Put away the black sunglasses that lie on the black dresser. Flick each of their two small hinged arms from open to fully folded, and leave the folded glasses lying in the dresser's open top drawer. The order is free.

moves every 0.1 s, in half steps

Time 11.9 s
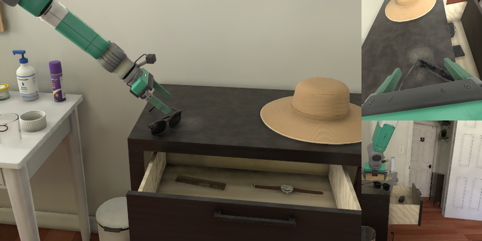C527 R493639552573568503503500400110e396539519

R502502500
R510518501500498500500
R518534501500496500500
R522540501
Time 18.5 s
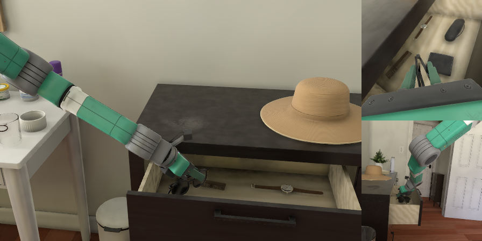C527 R516676507564568535548500412029e405593502

hold
R499528510
R501558520
R502582528
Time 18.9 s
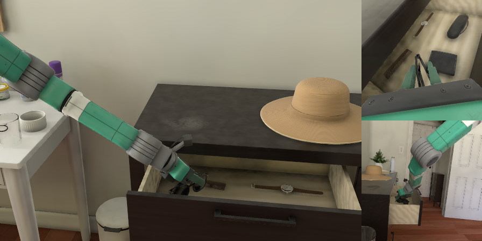C527 R516684510564568535548500412029e406595500

R502588528
R502588526
R500578518
R499556510
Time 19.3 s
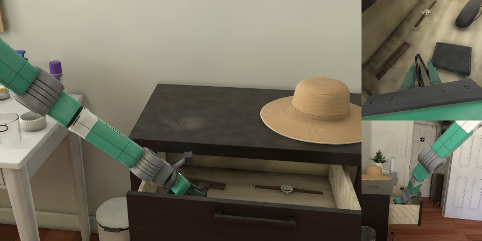C527 R517700514564568535548500412029e414601489

R499534504
hold
R500504500
hold
hold
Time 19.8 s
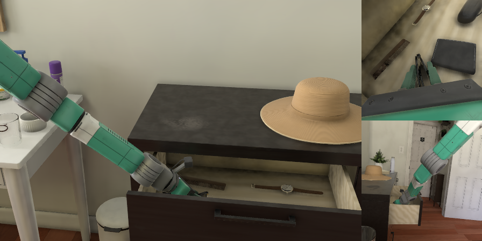C527 R517703514564568535548500412029e417603485

R500500500500500502527
hold
R500500500
hold
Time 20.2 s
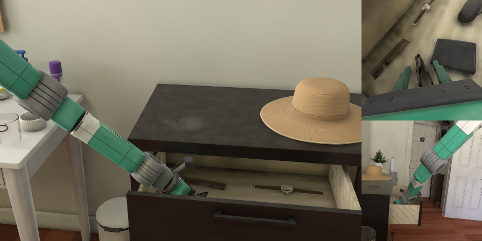C527 R517703514564569535548500412056e418602485

R500496500
R499476494
R496454488
R491434481
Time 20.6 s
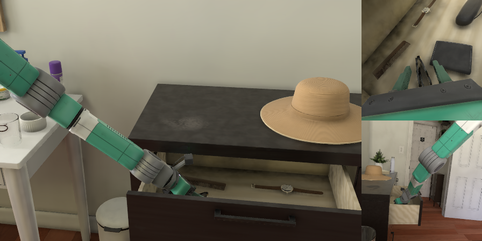C527 R516698513564568536548500413056e414601489

R491422477
R487410478
R479404481
R473400483
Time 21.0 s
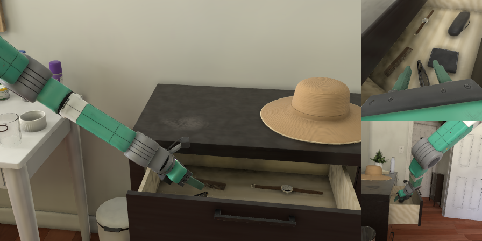C527 R514681509564568536548500413056e404595501

R471398484
R472396486
R474400487
R476412489
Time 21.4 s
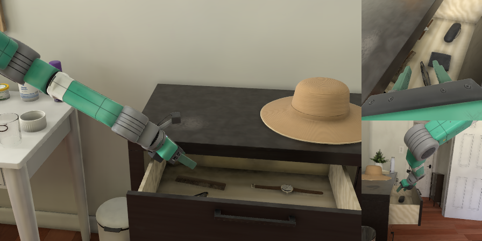C527 R508661506564569535548500412056e394587510

R483432490
R491460493
R498484498
hold
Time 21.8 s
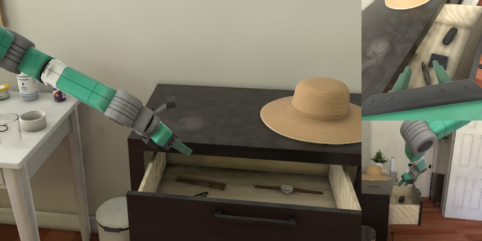C527 R505652505564569535548500412056e391583514

hold
hold
hold
hold
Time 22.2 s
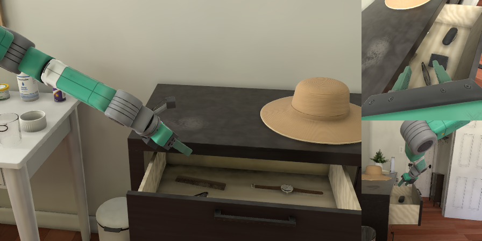C527 R505652505564568535548500412056e391583514

hold
hold
hold
